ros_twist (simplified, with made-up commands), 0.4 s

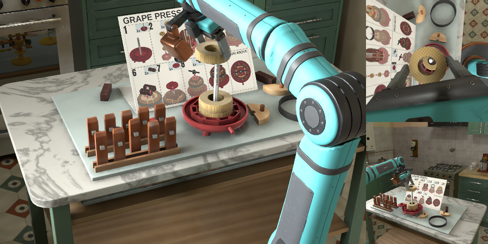R 514 -144 244, 5 -44 -89, -100 -5 -3, 94. Camera -651 798 914, 69 -50 -52, -58 -81 1

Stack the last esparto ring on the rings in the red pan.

twist: {linear: {x: -0.012, y: -0.013, z: -0.010}, angular: {x: 0.00, y: 0.00, z: 0.00}}
gripper: {position: 0.082}
